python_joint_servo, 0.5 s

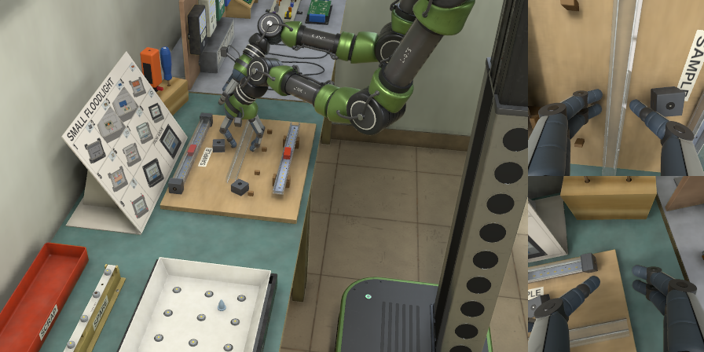R joints 6 6 91 -138 71 -106, 628 -210 92, 52 -6 -85, -12 -99 0, 44, tips 0 -31 145, 12 30 146, -12 30 146. L joints -34 17 74 -24 -59 -139, 547 -54 35, -3 0 -100, 100 0 -3, 38, tips 0 28 145, 12 -27 146, -12 -27 147. Torso joints 755. Base. Camera 226 1437 1062, 14 -79 -60, -99 -17 0
right.servo_j([0.106, 0.110, 1.585, -2.401, 1.236, -1.849])
right.gripper.move(0.044)
right.move_thumb(0.000, -0.031, 0.145)
right.move_index(0.012, 0.030, 0.146)
right.move_middle(-0.012, 0.030, 0.146)
left.servo_j([-0.600, 0.289, 1.285, -0.419, -1.038, -2.428])
left.gripper.move(0.038)
left.move_thumb(0.000, 0.028, 0.145)
left.move_index(0.012, -0.027, 0.146)
left.move_middle(-0.012, -0.027, 0.147)
torso.move(0.755)
base.move(0.000, 0.000, 0.000)

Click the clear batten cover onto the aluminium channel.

left.servo_j([-0.600, 0.286, 1.288, -0.419, -1.033, -2.426])
left.gripper.move(0.027)
left.move_thumb(0.000, 0.023, 0.145)
left.move_index(0.012, -0.022, 0.146)
left.move_middle(-0.012, -0.022, 0.147)
